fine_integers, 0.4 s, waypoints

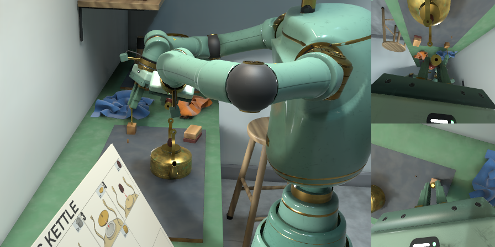R 585 -146 117, 35 20 -92, 50 -87 0, 14. L 448 96 221, 12 -71 -69, 98 0 17, 19. Base. Camera 360 1313 681, 3 -92 -39, -100 -5 4
58457,-14553,11658,-28738,-7668,-6034,1368,44789,9586,22065,17611,16454,-5584,1929,0,0,0

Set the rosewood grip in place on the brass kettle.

58483,-14559,11647,-28746,-7671,-6051,0,44260,10213,17772,15781,18624,-6627,27,5,-7,1
